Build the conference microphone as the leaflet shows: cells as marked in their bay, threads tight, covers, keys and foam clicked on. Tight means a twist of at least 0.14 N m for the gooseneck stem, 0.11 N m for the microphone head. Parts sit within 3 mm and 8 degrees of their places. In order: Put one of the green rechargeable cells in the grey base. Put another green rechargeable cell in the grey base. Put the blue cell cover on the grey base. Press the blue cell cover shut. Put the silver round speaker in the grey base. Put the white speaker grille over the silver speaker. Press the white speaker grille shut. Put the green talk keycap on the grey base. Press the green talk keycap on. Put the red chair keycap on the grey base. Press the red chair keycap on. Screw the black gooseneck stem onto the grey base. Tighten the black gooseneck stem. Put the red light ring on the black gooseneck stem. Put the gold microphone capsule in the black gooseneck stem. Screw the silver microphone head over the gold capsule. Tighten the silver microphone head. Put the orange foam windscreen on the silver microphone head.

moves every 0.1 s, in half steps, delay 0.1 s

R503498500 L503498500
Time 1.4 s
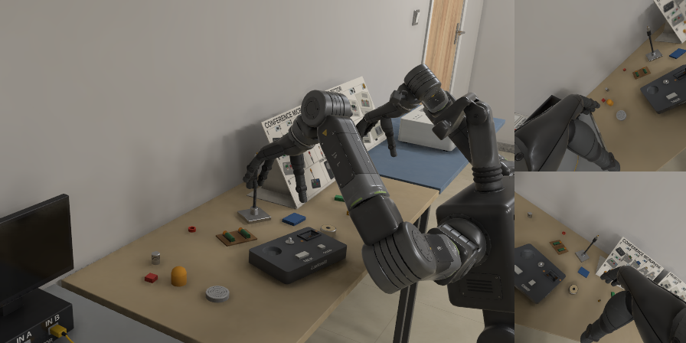C521 R586626637500600500423500564096t515488623i521606624m504606625r487607622l472604602e645610681 L519620540500600500577500436096t515512623i521394624m504394625r487393622l472396602e566620470

R503494500 L503494500
R506486499e503488497 L506486499e504488498
R507476498502500501500e508478493 L507474498502500501500e509474495
R507464498e513466493 L508464496e513460490
R507458498e515458491 L507458498e513446490
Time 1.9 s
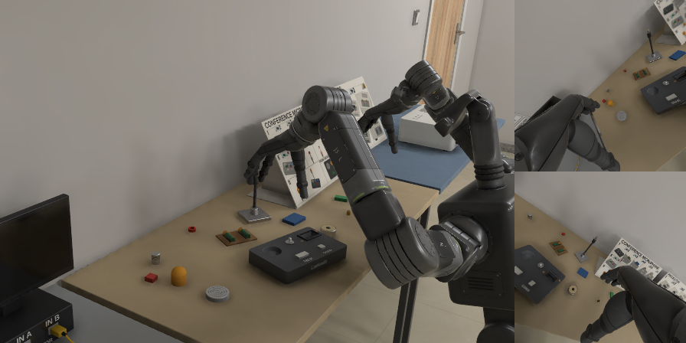C521 R587623636500600501423500564096t515488623i521606624m504606625r487607622l472604602e646608680 L519617540500600501577500436096t515512623i521394624m504394625r487393622l472396602e567617470

R506450499e519450489 L504450498e516434490
R503446500499500502500e520448488 L503444500e519428492
R502442501e517446485 L503440500500500503500e519428495
R502444501e516448487 L503444503e517432495
R503450500e514450488 L503448503e512438494
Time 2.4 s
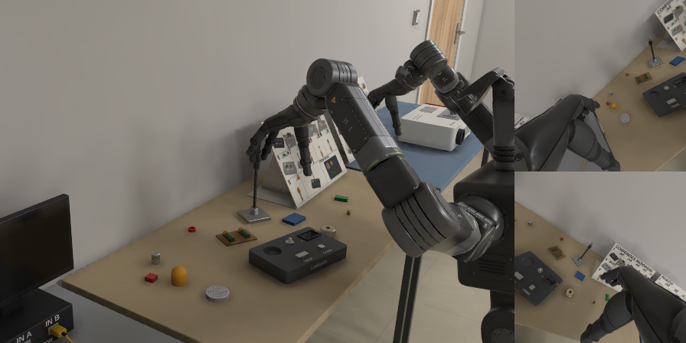C521 R587610636499600500423499564096t515488623i521606624m504606625r487607622l472604602e650595677 L520604539499600501577501436096t515512623i521394624m504394625r487393622l472396602e572601468

R503454500502500501500e514450488 L503452500e512440494
R503456500e513454490 L503454500e512442494
R503456503e513454490 L503456500e511444496
R503456503e513454490 L502454501500500500500e510444498
R502456501e510454490 L502454501e508446496
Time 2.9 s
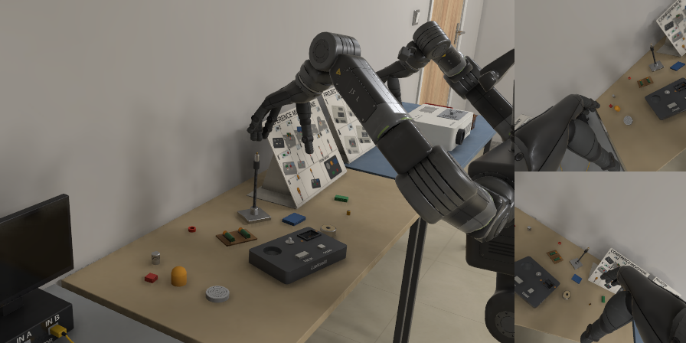C521 R587597636499600501423499564096t515488623i521606624m504606625r487607622l472604602e655581674 L520591539499600501577501436096t515512623i521394624m504394625r487393622l472396602e575582467

R502454501e510454490 L502454501e508444496
R502454501e510452490 L502454501e508444496
R502454501e510452490 L502454501e508444499
R502456501e509456492 L503456503e507448498
R502454501498500499500e508454491 L502454504500500500500e506446499
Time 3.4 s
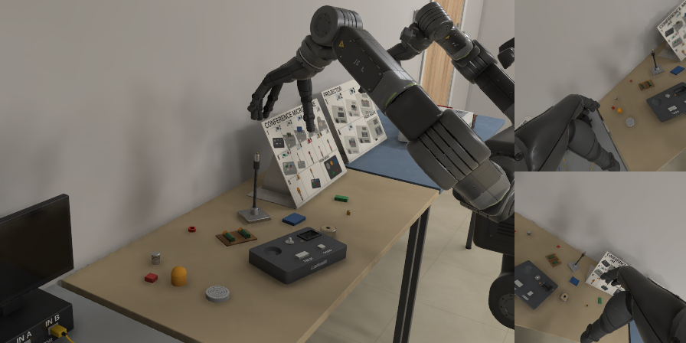C521 R587586636499600501423499564096t515488623i521606624m504606625r487607622l472604602e658569672 L519580539499600500577501436096t515512623i521394624m504394625r487393622l472396602e578567466

R502458501e508454493 L500456503e504448498
R502454501e509452492 L500452503e506446499
R502456504e508456493 L502454501e506450499
R502460504e507458495 L502458501e504454498
R500460503e505458494 L502458501e503452500
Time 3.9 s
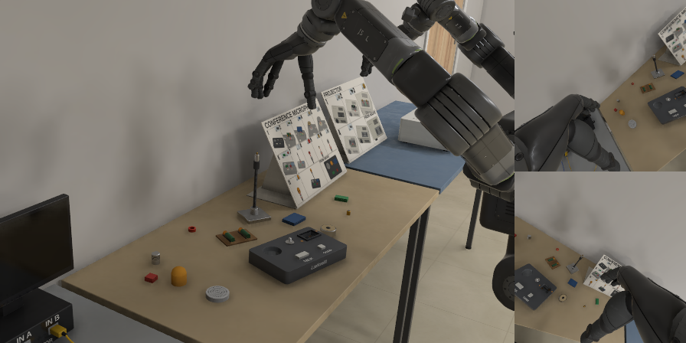C521 R587575636500600500423500564096t515488623i521606624m504606625r487607622l472604602e660558670 L519569539499600501577501436096t515512623i521394624m504394625r487393622l472396602e579554466

R500456503e505456494 L500456503e503452500
R502458501e502456494 L500456503e502452501
R502456501e504456495 L500456503e500452500
R500454503e504454495 L502454504500500500500e502452501
R500458503e503456497 L503456503e500454500
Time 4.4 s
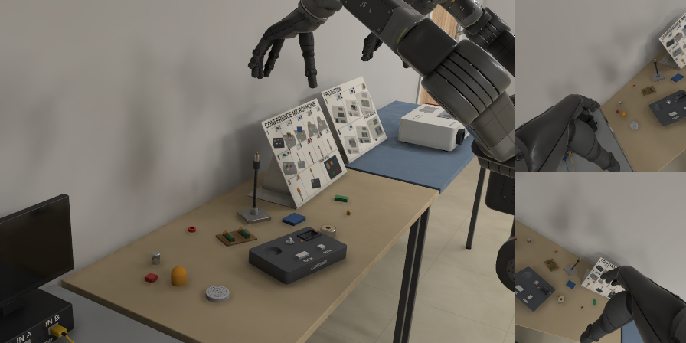C521 R587566636500600500423500564096t515488623i521606624m504606625r487607622l472604602e661549669 L519559540499600500577501436096t515512623i521394624m504394625r487393622l472396602e579544466

R502462501e501458498 L502460501e498456499
R503468503e502460501 L502466501e498462496
R503474503e502468501 L500474503498500499500e497470497
R502484504e500482500 L502484501
hold
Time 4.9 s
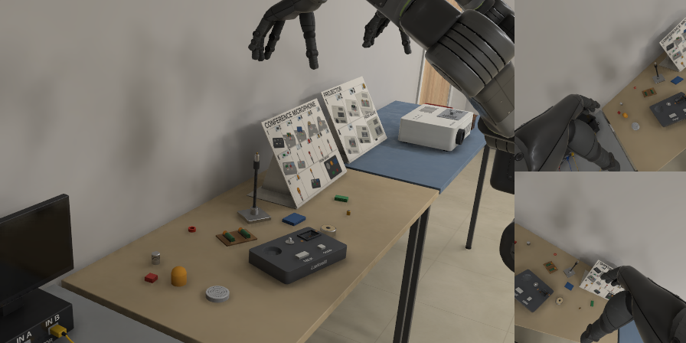C521 R586558637500600500423500564096t515488623i521606624m504606625r487607622l472604602e662538669 L519551540500600500577500436096t515512623i521394624m504394625r487393622l472396602e579533466

hold
L504494501
hold
R503496500
hold
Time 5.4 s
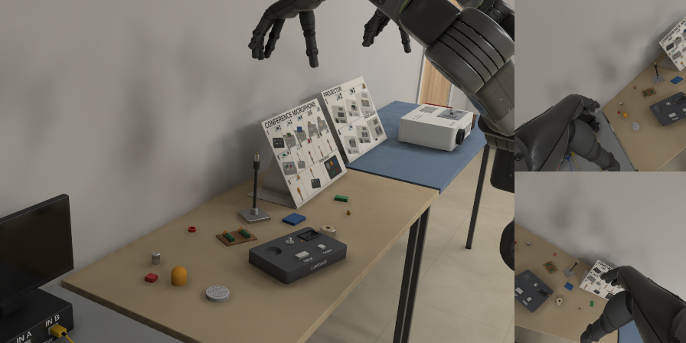C521 R586557637500600500423500564096t515488623i521606624m504606625r487607622l472604602e662538669 L519551540500600500577500436096t515512623i521394624m504394625r487393622l472396602e579533466

B503502498
B511509494
R499498502498500499500 B522518488
B532525482
B540531477
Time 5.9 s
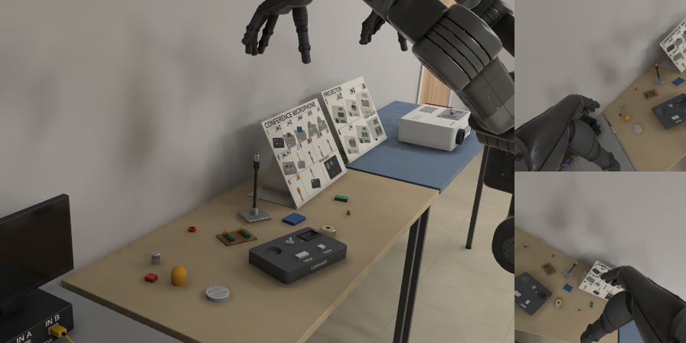C521 R580557639500600500425500566096t515488623i521606624m504606625r487607622l472604602e654538669 L510550545499600500575500433096t515512623i521394624m504394625r487393622l472396602e566533469

B547536474
B550539472
R502498501 B548537472
B546535474
B541531477
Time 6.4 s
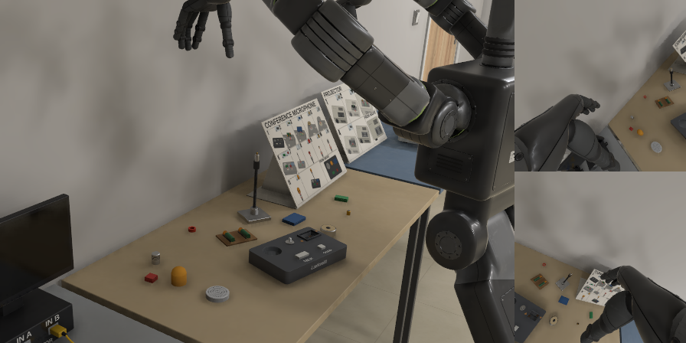C521 R553557650501600500432501574096t515488623i521606624m504606625r487607622l472604602e634538672 L474551562501600500568499426096t515512623i521394624m504394625r487393622l472396602e525533481

B533526481
B524519486
B513510493
hold
hold
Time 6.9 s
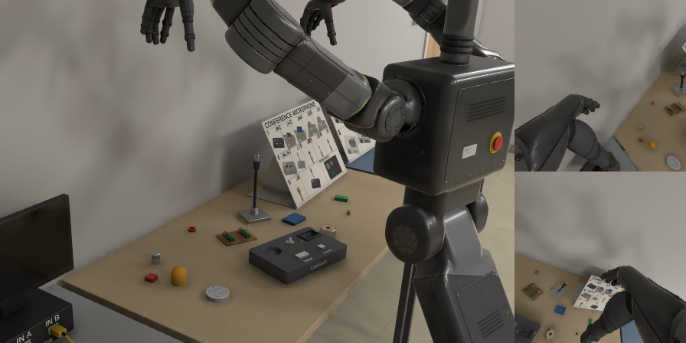C521 R544557655501600500435501576096t515488623i521606624m504606625r487607622l472604602e625538674 L460551571501600499564499423096t515512623i521394624m504394625r487393622l472396602e508533488

hold
hold
hold
hold
hold
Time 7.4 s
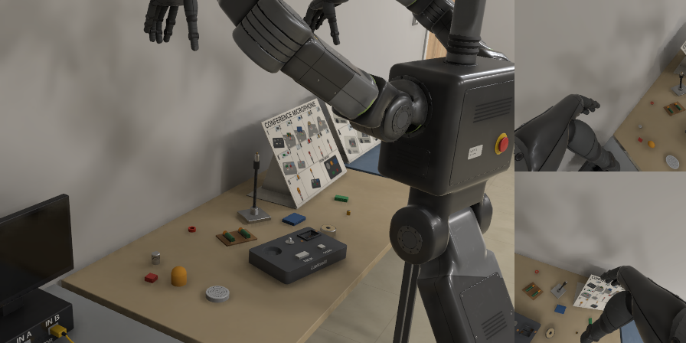C521 R545557655500600500435500576096t515488623i521606624m504606625r487607622l472604602e625538674 L462551571500600500564500424096t515512623i521394624m504394625r487393622l472396602e508533488

hold
hold
hold
hold
hold
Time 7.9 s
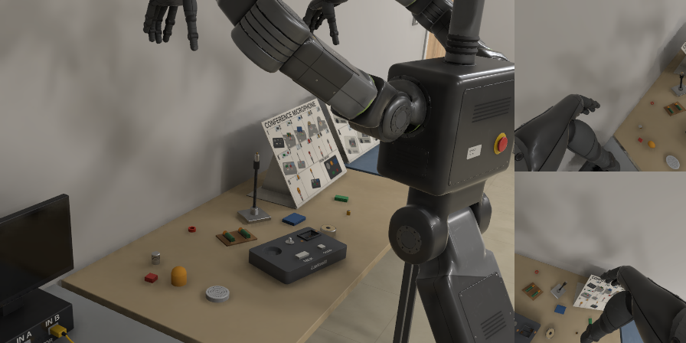C521 R545557655500600500435500576096t515488623i521606624m504606625r487607622l472604602e625538674 L462551571500600500564500424096t515512623i521394624m504394625r487393622l472396602e508533488

Li501500500r500508501l500501501
Li502500500m501500500r500538496l502520507
Lm502500500r502562471l505552498
Li502500500r502551451l507561471
Lr503523453l505538452
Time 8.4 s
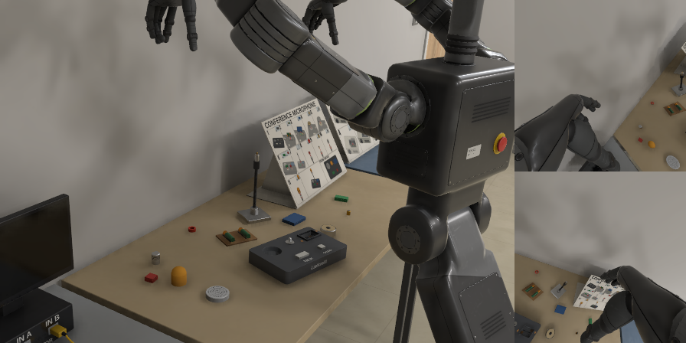C521 R545557655500600500435500576096t515488623i521606624m504606625r487607622l472604602e625538674 L461551571500600500564500424096t515512623i523395624m505394625r488449604l475437606e508533488

Ll502511465
Ll500499484
Lr500500498
Lr500500499
Ll500500499e511486499
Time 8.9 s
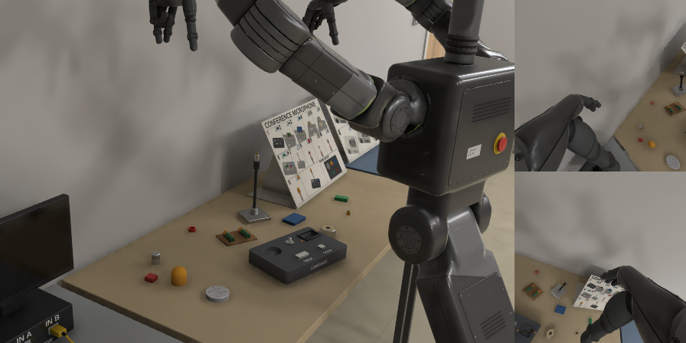C521 R545557655500600500435500576096t515488623i521606624m504606625r487607622l472604602e625538674 L461551571500600500564500424096t515512623i524395624m506394625r490459567l479461561e508533488

Le518476499
L504490501500502500500t500496501i500507501m500504500e520474501
L504474501500506500500t500491501i500512501m500509500e512480507
L512454502500512500500t500489501i500514500m500512500
L532442505500520500500t500487500i500511500m500512500
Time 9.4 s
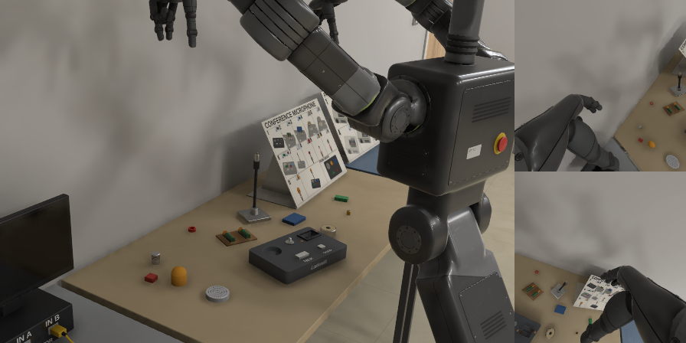C521 R545557655500600500435500576096t515488623i521606624m504606625r487607622l472604602e625538674 L462548571500600500562499422088t515505624i524405626m506401625r490460567l478461560e512528488

L555452508500526500500t500488500i500512500m500512500
L577506510500530500500t500488500i500513500m500512500
L587564510500530500500t500487500i500512500m500512500
L585596509500532500500t500489500i500511500m501512500
L581602508500532500500t500490500i500505500m501511500
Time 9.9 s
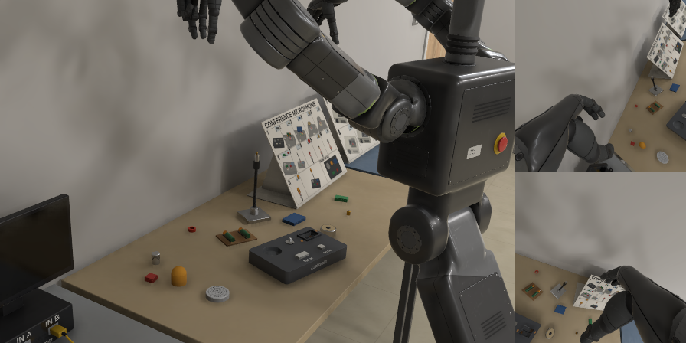C521 R545557655500600500435500576096t515488623i521606624m504606625r487607622l472604602e625538674 L477550573500600499542500409048t515486624i524425625m506420625r490460566l478461560e512531486

L581604511500534500500t500497500i500503500m500505500
L582602512501534498500t500497500m500504500
L584604513501534498500t500501500m500501500
L580604515500532500500t500492499i499505499m500505499r500500498l501500498
L576606517498532499500t500497500i500501500m500501500r500500499l501500500
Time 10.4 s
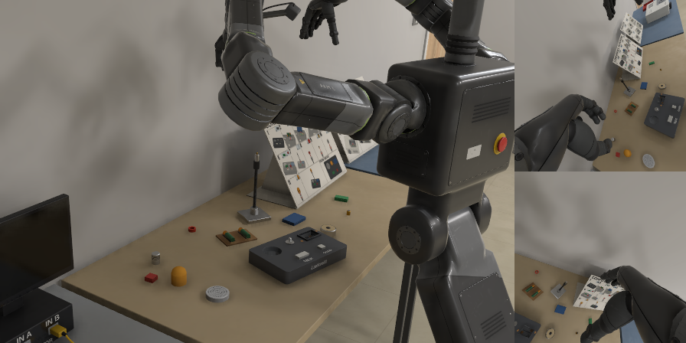C521 R545557655500600500435500576096t515488623i521606624m504606625r487607622l472604602e625538674 L497576575500600500514500401035t515480624i524429625m507429625r490460566l478461560e504554479

L571608521498532499500t500499500i500499500m500499500
L564610526500534500500m500498500r500500501e471616530
L556612529500532500500t500501500m500499500e476628540
L550616537500534500500e483624550
L539616544500532500500e493608551
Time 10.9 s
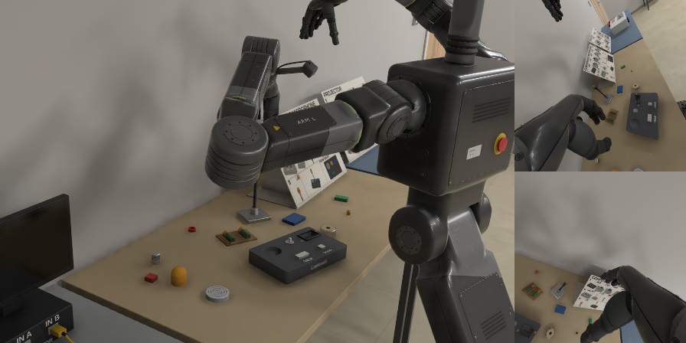C521 R545557655500600500435500576096t515488623i521606624m504606625r487607622l472604602e625538674 L514608582500600500483500401032t515477624i524430625m507429625r490460566l479461560e496588488

L527614552500532500500e498602550
L513614557500532500500
L501614562500534500500
L487608567502532501500
L474602571502532501500
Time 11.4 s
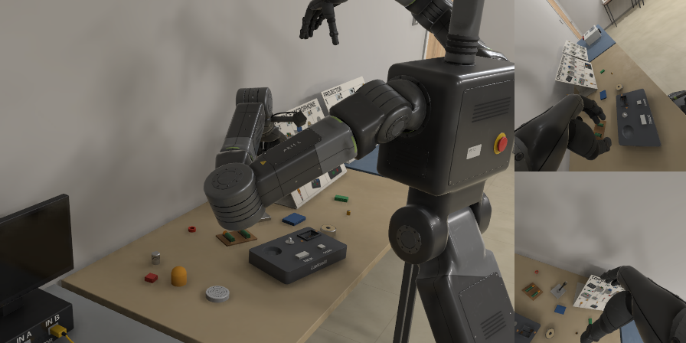C521 R545557655500600500435500576096t515488623i521606624m504606625r487607622l472604602e624538674 L516637597501600500456500410032t515477624i524430625m507429625r490460566l479461560e497612504

L463596575502532501500
L453590578502532501500
L448588581502532501500
L443584580502532501500
L445584579502532501500
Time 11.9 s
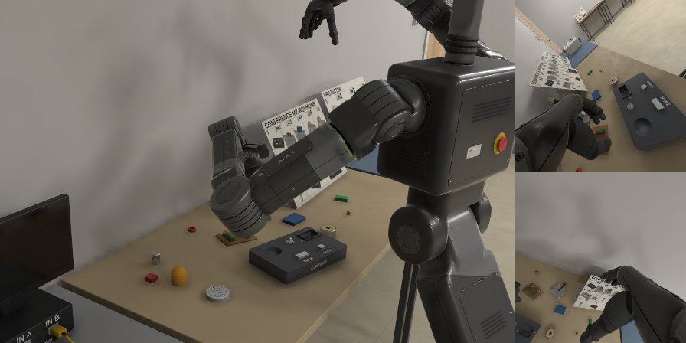C521 R545557655500600500435500576096t515488623i521606624m504606625r487607622l472604602e624538674 L504661617501600500432500426032t515477624i524430625m507429625r490460566l479461560e499624527

L446582577502532501500
L448580574500532503500
L453574565500528503500
L462570554502524501500
L475560534503518503500
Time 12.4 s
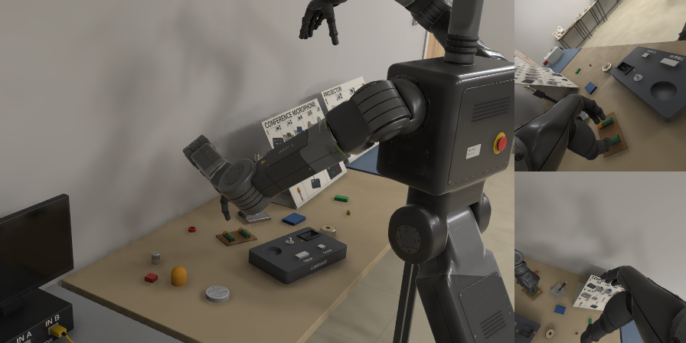C521 R545557655500600500435500576096t515488623i521606624m504606625r487607622l472604602e624538674 L492682634501600499416501446032t515477624i524430625m507429625r490460566l479461560e503623557

L486548517503510503500
L495528503500504503500
L498510499
hold
hold
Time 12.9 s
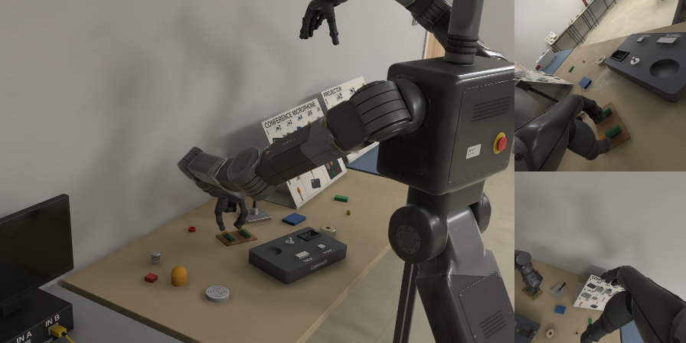C521 R545557655500600500435500576096t515488623i521606624m504606625r487607622l472604602e624538674 L490689636500600500413500451032t515477624i524430625m507429625r490460566l479461560e506621565

hold
hold
hold
L503496500
L503494500
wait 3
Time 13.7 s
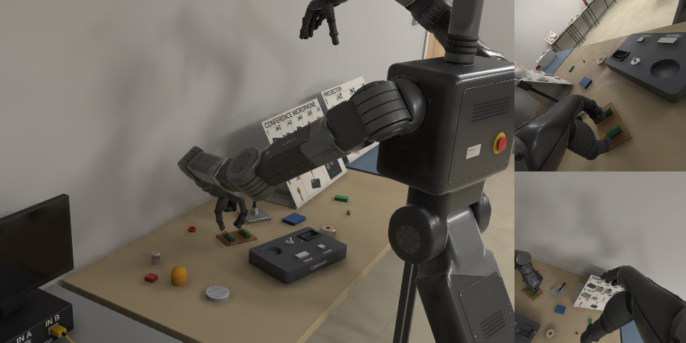C521 R545557655500600500435500576096t515488623i521606624m504606625r487607622l472604602e624538674 L490688636500600500413500450032t515477624i524430625m507429625r490460566l479461560e506621564

L498508499500502500500
L497520497500504500500t500495500i500502500m500502500r500500499l500500499
L500532497t500498500r499500500
L501534498t500496500i500504500m500505500
L501522498502498501500t500496500i500504500m500505500
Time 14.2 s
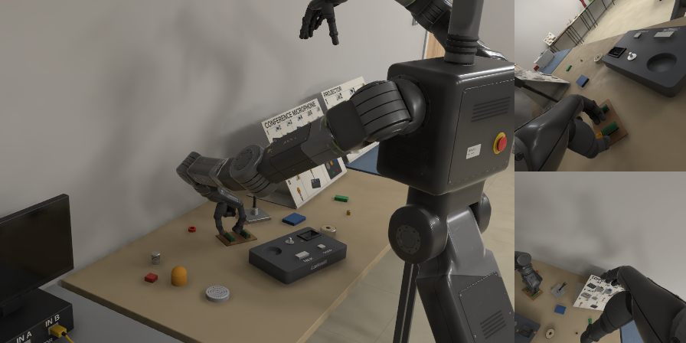C521 R545557655500600500435500576096t515488623i521606624m504606625r487607622l472604602e624538674 L490694636500600500412500452027t515474624i524432625m506432625r490460566l479461559e508621569

L503506500502496501500i500505500m500505500
Lt500496500i500505500m500505500r501500500
L501496498500498500500t500496500i500505500m500505500
Li500505500m500505500
Lt500496500i500505500m500505500
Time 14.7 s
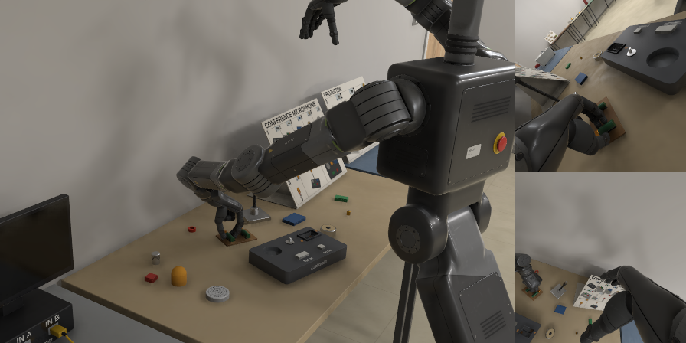C521 R545557655500600500435500576096t515488623i521606624m504606625r487607622l472604602e624538674 L490695636500600500413500450014t515468624i524439625m506439625r490460566l479461559e508621569

L503498500t500496500i500505500m500501500
Lt500499499i500501499m500501499
L504486498500502500500t500494498i499502499m500503498r499500499
L507468501500508500500t500490497i499504498m499505498r500500497l500500497
L528454507500526500500t501489497i499505498m499505498r500500497
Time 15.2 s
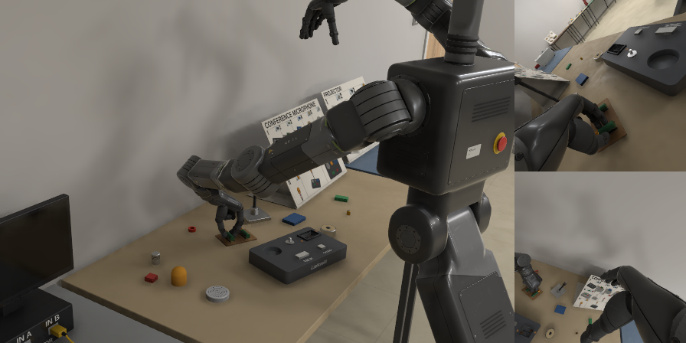C521 R545557655500600500435500576096t515488623i521606624m504606625r487607622l472604602e624538674 L490693636500600500412500452010t515466624i524441625m506442625r490460565l479461558e507621568

L560450518500546500500t501489497i499506498m499506498r500500497l501500497
L591458524500562500500r500500497l501499498
L608466528500570500500m500505498r500500497l501499498
L616474519500574500500r500500497l500500498
L617476504500576500500r500500497l500500498
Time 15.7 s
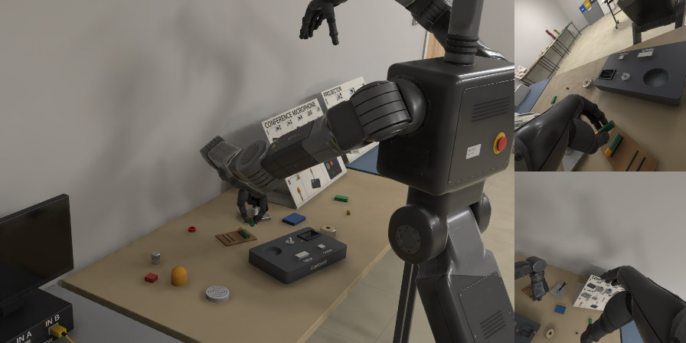C521 R545557655500600500435500576096t515488623i521606624m504606625r487607622l472604602e624538674 L509684641500600501400500496009t515466624i524442625m506442625r490460560l479460554e510620574

L613478483500574500500e522508518
L611478464498574499500r500499498l500499498e505502504
L604482450498572499500e490492497
L593490444498566499500e486482502
L573502454498554499500r499499499l500499499e491480508
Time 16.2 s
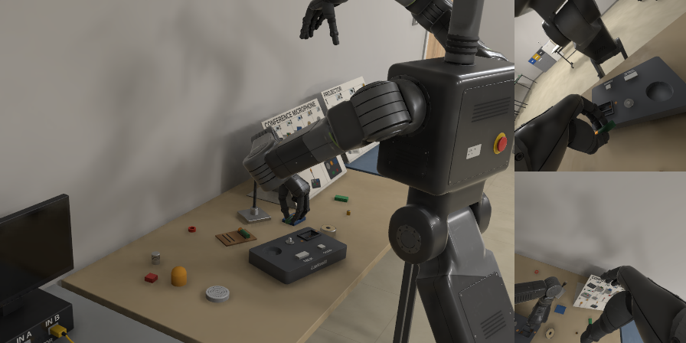C521 R545557655500600500435500576096t515488623i521606624m504606625r487607622l472604602e624538674 L536679635500600501418499557009t515466624i524442625m506442625r491459557l479459552e514621577

L545518469498536499500e501488511
L522520485498520499500
Lr500498499
hold
hold
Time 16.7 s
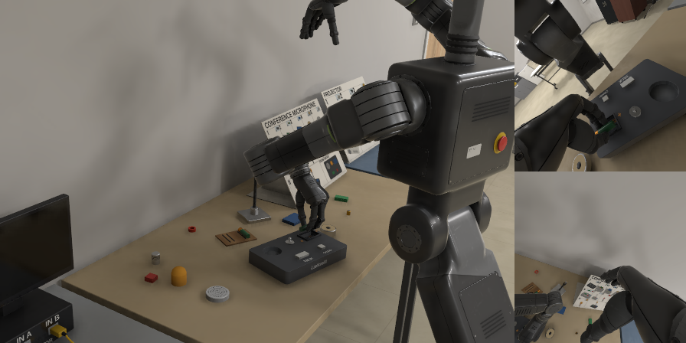C521 R545557655500600499435500576096t515488623i521606624m504606625r487607622l472604602e624538674 L545683629500600500433500575009t515466624i524442625m506442625r490457556l478458551e514618579

hold
hold
L500500497
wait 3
L503502497501500498500
L504508495503500500500
